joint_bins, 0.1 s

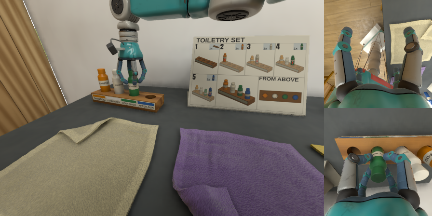R joints 88 24 -69 47 87 -91 39, 601 -119 98, -1 2 -100, 100 1 -1, 35, tips 0 -24 123, 24 0 123, 0 24 123, -24 0 123. L joints 103 77 -80 142 -69 80 85, 286 225 186, -1 0 -100, 100 1 -1, 126, tips 0 73 123, 73 0 123, 0 -73 123, -73 0 123. Torso joints 387. Base. Head -25 28. Camera 160 -38 207, 80 -37 -46, -42 -91 0

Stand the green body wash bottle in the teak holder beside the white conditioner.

128 128 128 129 128 128 128 81 128 127 128 129 128 128 128 129 128 127 128 128 128 128 128 128 128 128 128 255 128 128 128 128 128 128 128 128 128 128 128 128 128 128 128 128 128 128
